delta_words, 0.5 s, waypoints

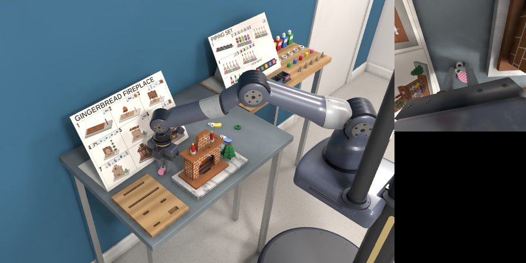R -124 1046 1062, 0 100 0, 85 1 -53, 26. Base. Camera 1060, 0 63 77, 100 0 0

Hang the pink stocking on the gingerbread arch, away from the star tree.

R right 1 up 58 near 2 tipaway 11 ccw 2 close 4
